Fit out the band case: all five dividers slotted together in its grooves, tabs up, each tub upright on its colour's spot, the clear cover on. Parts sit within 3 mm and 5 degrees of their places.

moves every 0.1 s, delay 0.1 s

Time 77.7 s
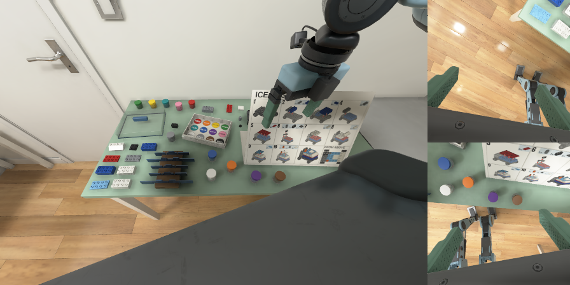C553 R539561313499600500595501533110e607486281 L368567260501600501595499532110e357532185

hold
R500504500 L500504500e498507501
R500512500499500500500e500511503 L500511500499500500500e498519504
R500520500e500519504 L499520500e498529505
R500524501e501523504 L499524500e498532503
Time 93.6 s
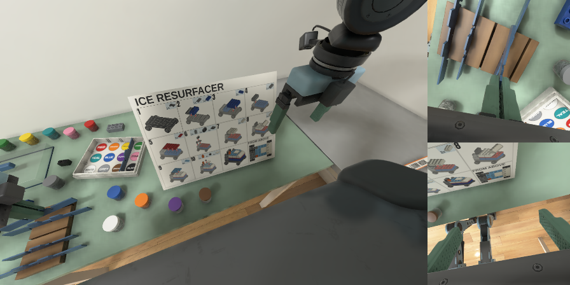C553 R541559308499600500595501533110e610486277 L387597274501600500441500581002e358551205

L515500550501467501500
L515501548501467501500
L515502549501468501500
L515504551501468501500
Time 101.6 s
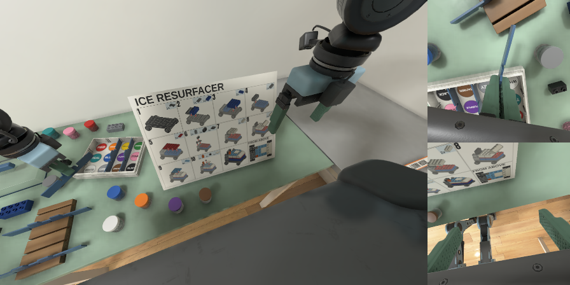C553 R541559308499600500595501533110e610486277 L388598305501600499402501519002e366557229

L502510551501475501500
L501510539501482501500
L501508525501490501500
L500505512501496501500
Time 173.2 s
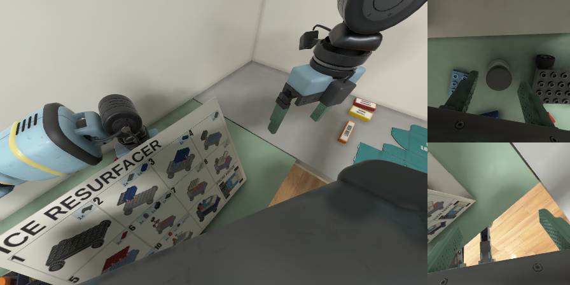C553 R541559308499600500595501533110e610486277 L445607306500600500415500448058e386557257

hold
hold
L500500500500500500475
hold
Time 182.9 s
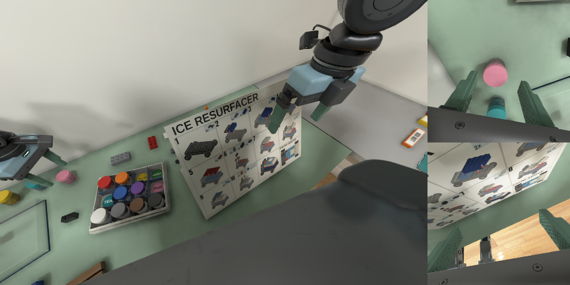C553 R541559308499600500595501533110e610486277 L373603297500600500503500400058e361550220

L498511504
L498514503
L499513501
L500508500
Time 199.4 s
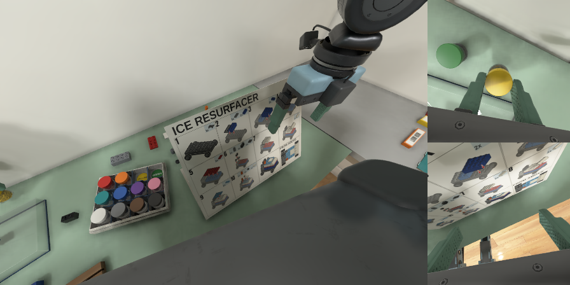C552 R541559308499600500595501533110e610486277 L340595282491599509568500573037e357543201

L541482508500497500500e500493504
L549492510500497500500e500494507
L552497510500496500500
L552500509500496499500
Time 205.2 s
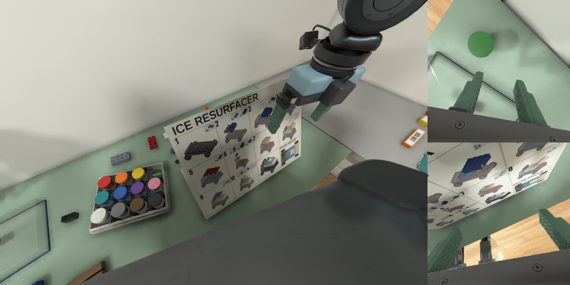C553 R541559308499600500595501533110e610486277 L327602271490599506547500588047e357543194

L479502495
L490501498
hold
hold
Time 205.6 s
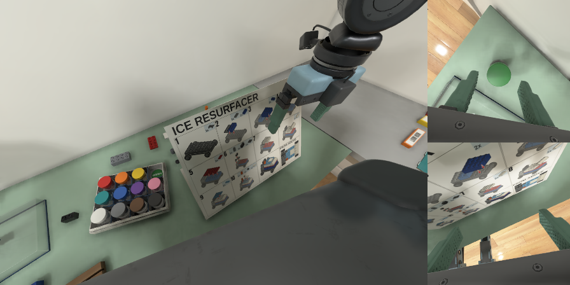C553 R541559308499600500595501533110e610486277 L321602269490599506547500588058e357543195

hold
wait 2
L499506501
L498512502
L499514501
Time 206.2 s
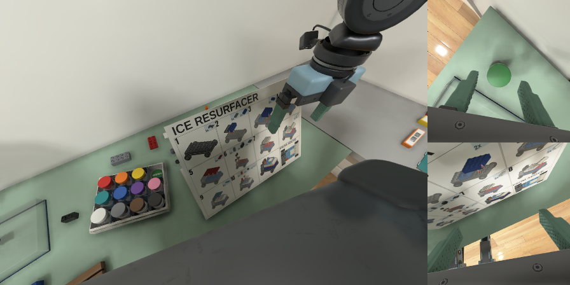C552 R541559308499600500595501533110e610486277 L321604270490599506547500588058e357544195

L500513501500501501475e500498501
L500508500e500498500
L500502500500500500500
hold
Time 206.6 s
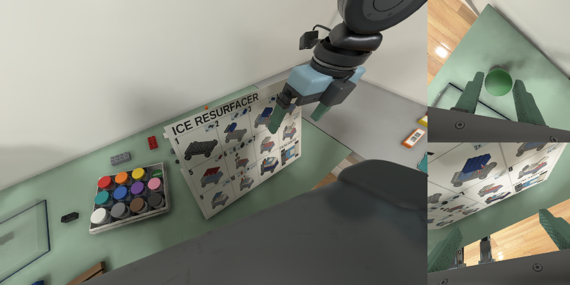C553 R541559308499600500595501533110e610486277 L321608270489599506548500588037e357544196

L500499500
L500493500500500500495
L501483501
L505470502500498500500
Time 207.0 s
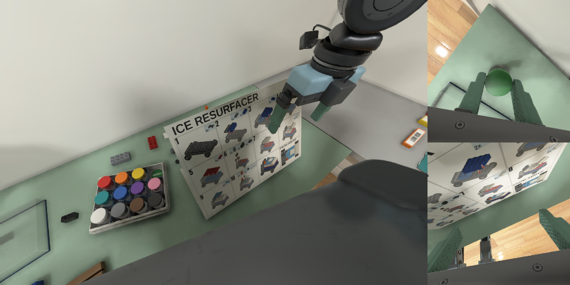C553 R541559308499600500595501533110e610486277 L321606270489599506548500588037e357543195

L512461503500496500500
L528468507500491500500
L543483511500487500500
L551494514500484500500
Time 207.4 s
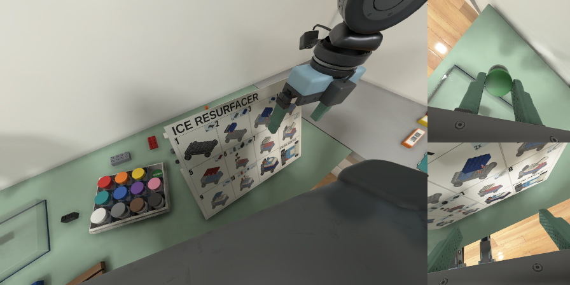C552 R541559308499600500595501533110e610486277 L330593272488599505539500592037e357541195

L554499515500482500500
L554501515500481500500e500498515
L554500515501480499500
L554499514501479499500
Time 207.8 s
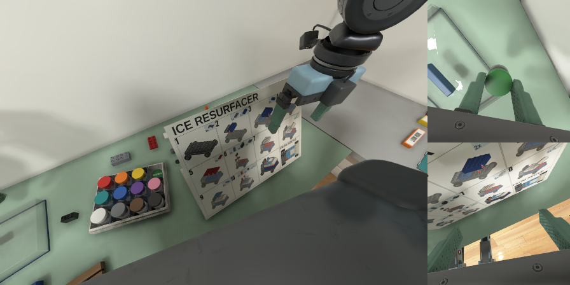C553 R541559308499600500595501533110e610486277 L356591279487599501509500600037e357540201

L553501514500478500500
L552501514500477500500
L553500514501477500500
L554500514501477500500
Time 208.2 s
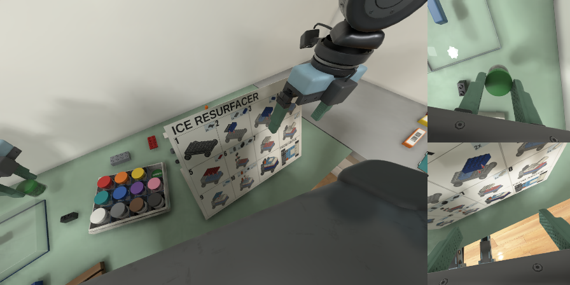C553 R541559308499600500595501533110e610486277 L377591284487599497479500598037e359541215

L554500514500477499500e511501537
L553500514500477499500e515500540
L554500515501477500500e517501540
L553501514501478500500e520502540
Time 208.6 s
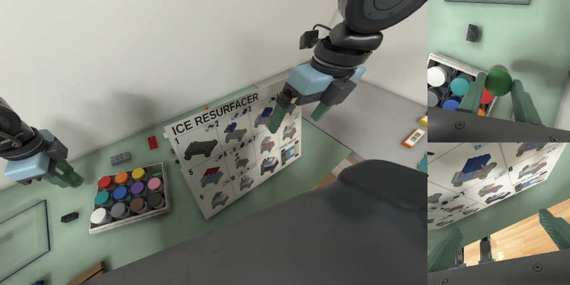C552 R541559308499600500595501533110e610486277 L401592291489599493447500585037e365543232

L553500514500479500500
L553501515500480499500
L553502515501482499500
L553503514501483500500
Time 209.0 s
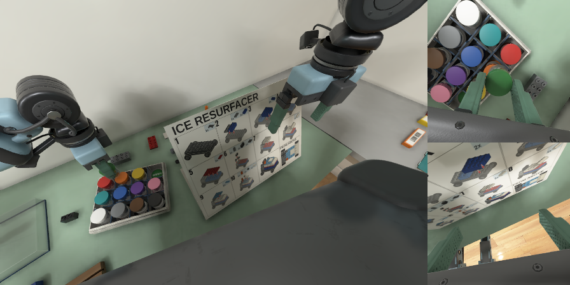C553 R541559308499600500595501533110e610486277 L425592297492599490424501565037e376544249

L549504514501485500500
L538505511501490500500
L524504507500494500500
L511502503500497499500
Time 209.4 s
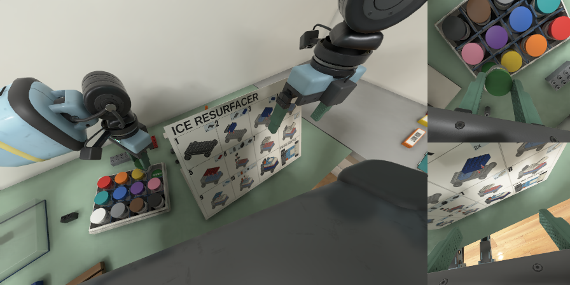C553 R541559308499600500595501533110e610486277 L444594302494599489413500549037e387546260

hold
hold
hold
L500505499
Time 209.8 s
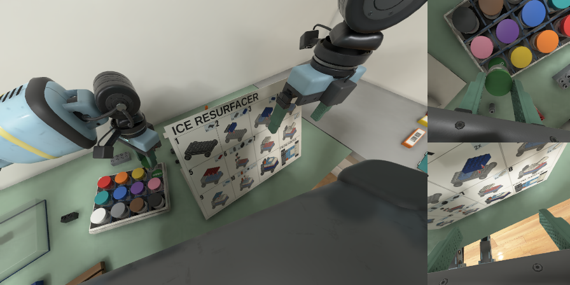C553 R541559308499600500595501533110e610486277 L446594303495599489412501548037e388546260

L500513498
L499523499501500500500
L499528500e499511497
L500525500e500509498
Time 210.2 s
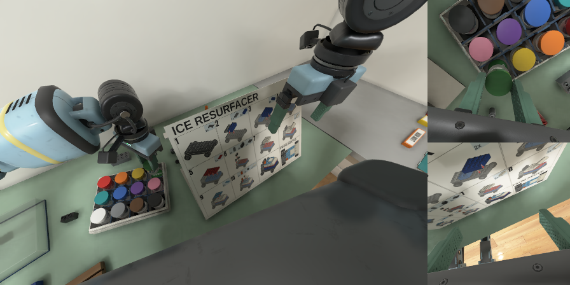C553 R541559308499600500595501533110e610486277 L445603302495599489412500548037e387550260

L500516500
L501508499
hold
hold
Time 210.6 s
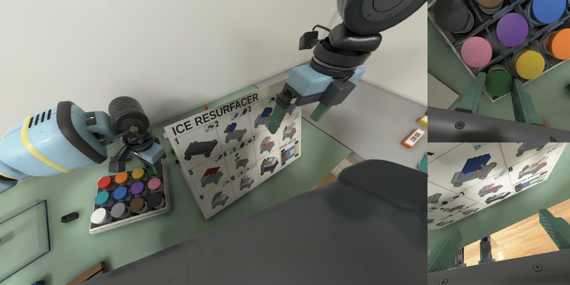C553 R541559308499600500595501533110e610486277 L445607302494599490412500548037e388552259

L500500500
hold
L501500503
L501500505
L500501504500500501500
L500502502
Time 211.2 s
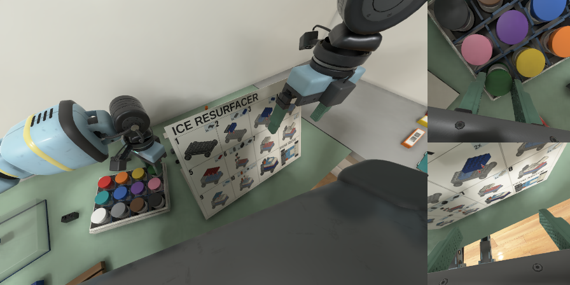C552 R541559308499600500595501533110e610486277 L446607303495599489412500548037e388552260

L499503501
hold
hold
L499500500
L500499500
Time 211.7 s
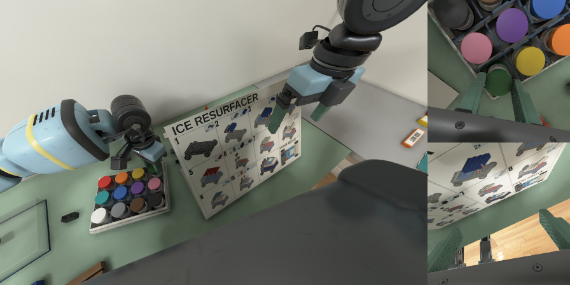C552 R541559308499600500595501533110e610486277 L446607303494599489412500548037e388552260

L500498498
L500499496
hold
L500502499
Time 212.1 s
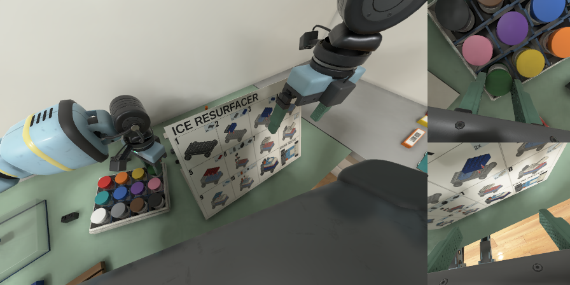C552 R541559308499600500595501533110e610486277 L446607302494599490412500548037e388552260

L500502500
hold
hold
L500501500500500500510
L500501500500500500508
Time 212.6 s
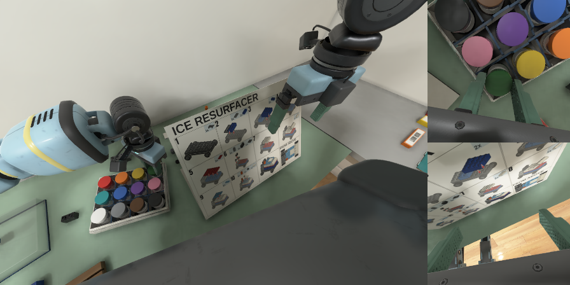C553 R541559308499600500595501533110e610486277 L446607302494599489412500548043e388552260

hold
hold
L500495500
L500488500
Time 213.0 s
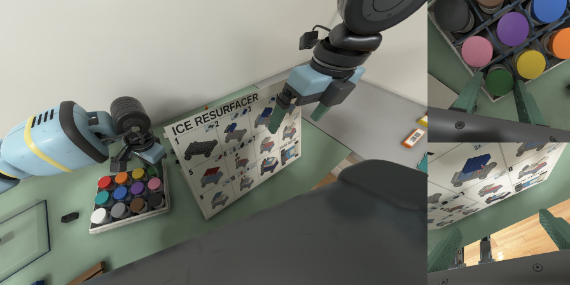C553 R541559308499600500595501533110e610486277 L446608302494599489412500548045e388552260

L490483499500501500495
L474480496500503500500
L460483493501504499500
L451491490501504499500
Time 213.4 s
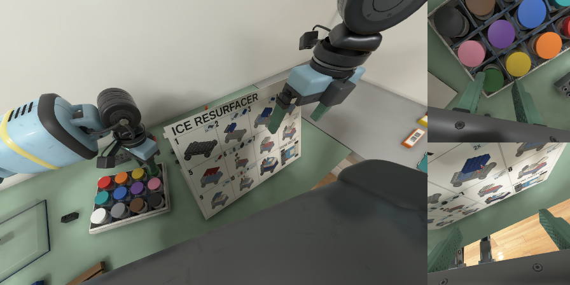C553 R541559308499600500595501533110e610486277 L435599301494599491414500551040e381548254

L448498486501505499500
L449500481501506499500
L452500477501506499500
L454500474501506499500
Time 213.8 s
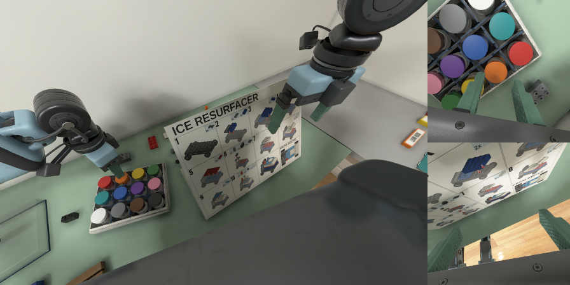C553 R541559308499600500595501533110e610486277 L416599294495600493418500557040e367547236

L455500471501506499500e477492451
L456500469501506499500
L457500468501507499500
L458500468501507499500
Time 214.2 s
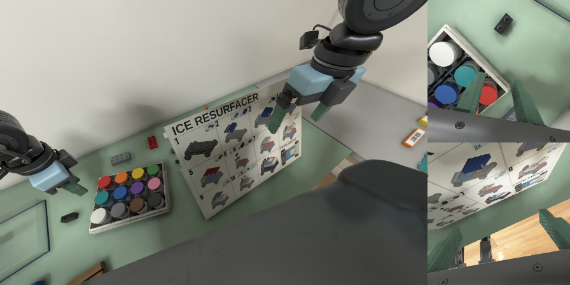C553 R541559308499600500595501533110e610486277 L396598281496600496424500564040e359544213

L457500467501506499500
L458500467501506499500
L457500467501506499500
L457500468501506499500
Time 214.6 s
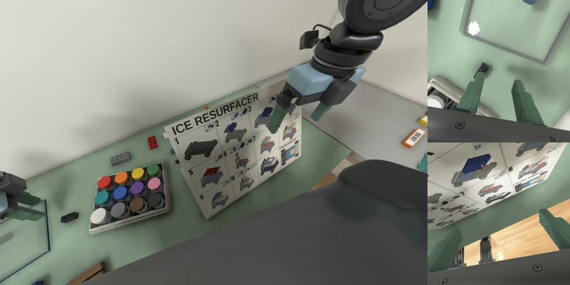C553 R541559308499600500595501533110e610486277 L374598265498600499431500573040e357542190

L458500468501505499500
L459500468500505499500
L465500473500504499500
L476500482500502499500
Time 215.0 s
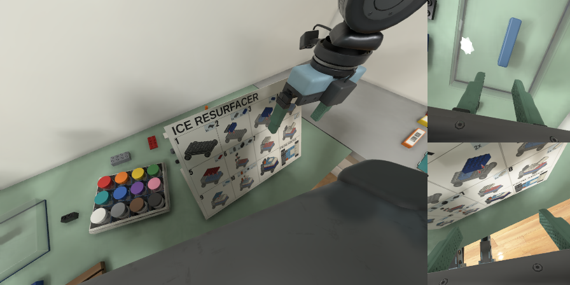C552 R541559308499600500595501533110e610486277 L356598252500600500437500577040e359539174

L486500490
L494500496
hold
hold
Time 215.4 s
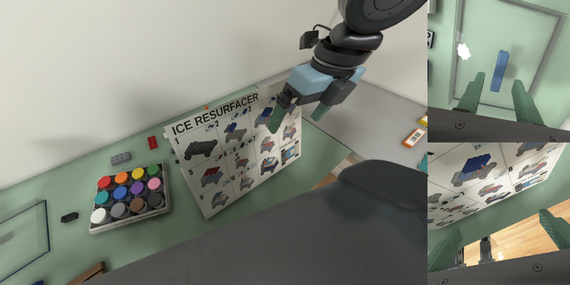C553 R541559308499600500595501533110e610486277 L353598249500600500437500578040e360539172

L500504500500501500500
L499509500
L499515500501501500500
L500520500
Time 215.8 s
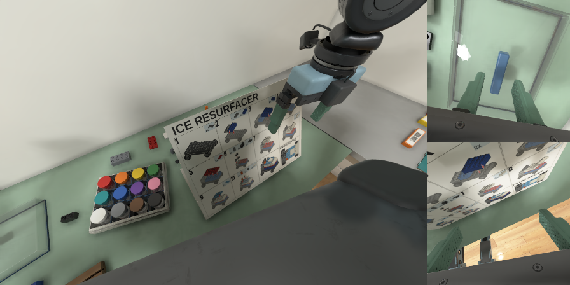C553 R541559308499600500595501533110e610486277 L352602249500600501438499579040e360539172

L500518499
L500512500
hold
L500501500
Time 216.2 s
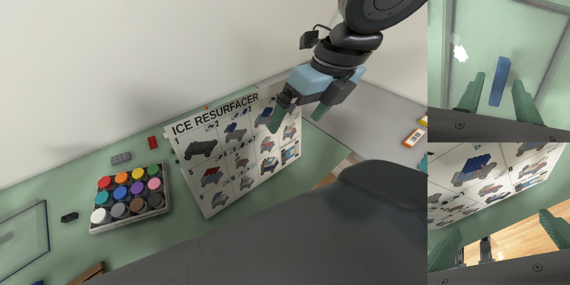C553 R541559308499600500595501533110e610486277 L352608249500600501438499579040e360539172

L500500500501500500467
hold
hold
hold
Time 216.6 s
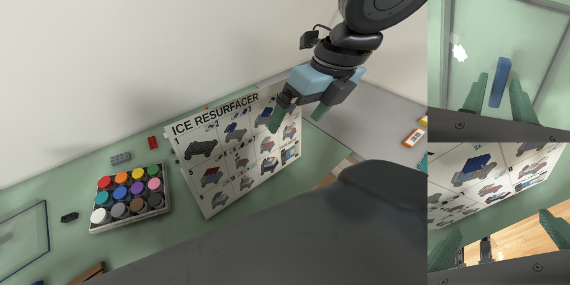C553 R541559308499600500595501533110e610486277 L352608249500600502438499579018e360539172

hold
hold
L500499500
L500493500
L500483500
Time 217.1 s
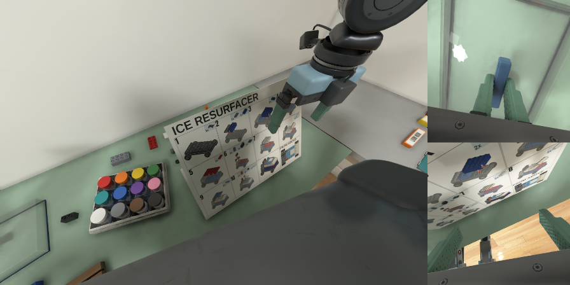C553 R541559308499600500595501533110e610486277 L352606249500600502438499579016e360539171

L502470502
L508462504500501500500
L523469511499503500500
L538481518499505500500
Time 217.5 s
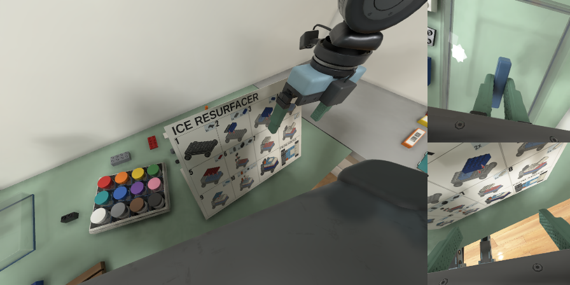C552 R541559308499600500595501533110e610486277 L360592252500600501441499581016e360538173

L546492522500506500500
L548498523500506500500e493504529
L549500523500507500500e494503536
L548500523500508500500e495502537
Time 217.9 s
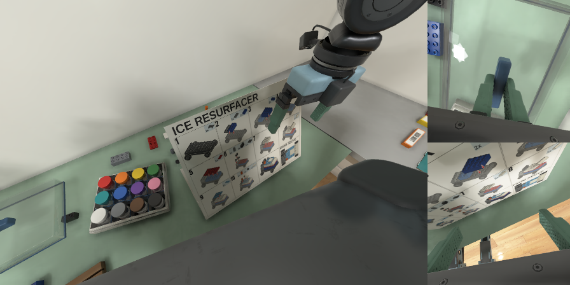C552 R541559308499600500595501533110e610485277 L381591262500600501449499586016e357540186

L548500522500508500500
L549499522500508499500
L548500523500508499500
L547500522500507500500
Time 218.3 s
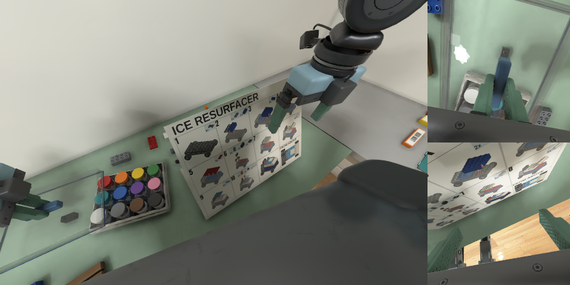C553 R541559308499600500595501533110e610486277 L400591271500600500459500591016e357542206

L548500522500507500500
L548501523500507500500e515502553
L547503522500506500500e518502550
L544504521500505500500e520503546
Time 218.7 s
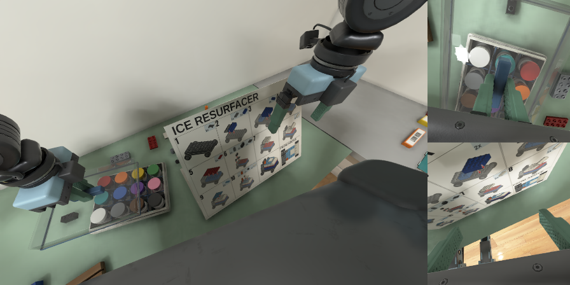C553 R541559308499600500595501533110e610486277 L423593281499600500469500595016e363544229

L533504515500504499500
L521503510
L510501505501501500500
hold
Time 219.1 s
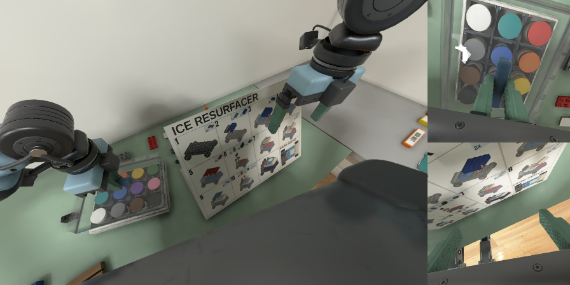C553 R541559308499600500595501533110e610486277 L432594285500600500472500596016e369545239

hold
hold
hold
L500503500
L500508500
